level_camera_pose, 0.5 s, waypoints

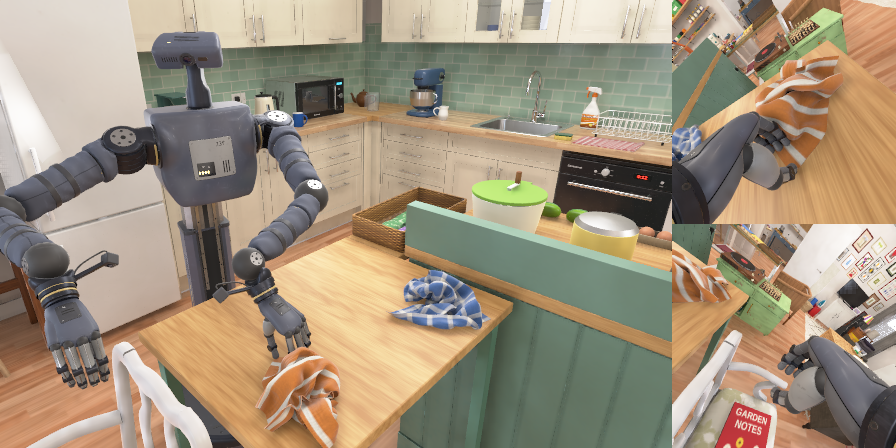R -439 555 635, 12 98 -13, 64 -18 -75, 29, tips 15 25 124, 21 69 125, 4 69 125, -12 69 122, -28 71 109. L -128 664 796, -2 100 -5, -82 2 57, 29, tips 15 -25 124, 21 -69 126, 4 -68 125, -12 -70 122, -27 -72 109. Base. Camera 679, -1 40 92, 100 2 0
R390639409512598487564482425029t500500500i500500500m500500500r500500500l500500500 L468666449498600495418502557029t500500500i500500500m500500500r500500500l500500500 B500500500

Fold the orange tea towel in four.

R390639409512598487564482425028 L469667449498600495418501557011t500493501i500511500m500510500r500512500l500511500
